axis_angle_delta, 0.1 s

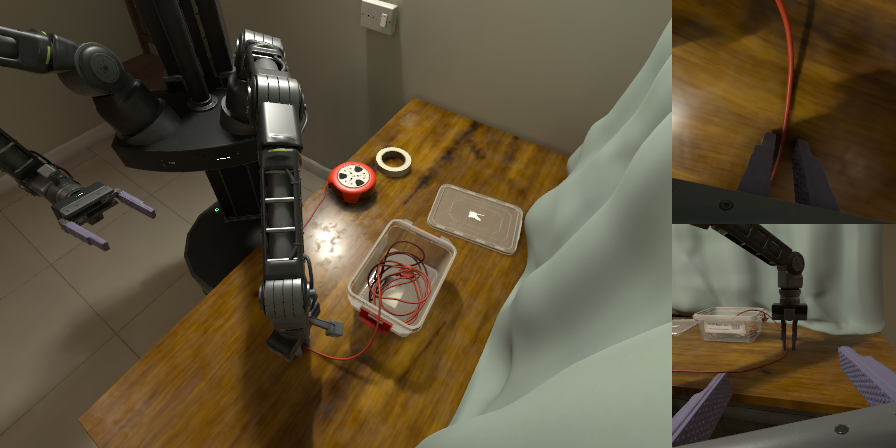R 409 -127 158, 57 81 -12, 81 -54 23, 110. L 675 221 13, -1 0 -100, 79 -61 0, 20. Camera 895 267 742, -59 9 -80, 15 99 0

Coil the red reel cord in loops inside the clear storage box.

right position: 0.0 0.0 0.0; rotation: 0.97 -0.03 0.24 0.1
left position: 0.0 0.0 0.0; rotation: 0.48 0.46 0.75 0.1; gripper: 0.0
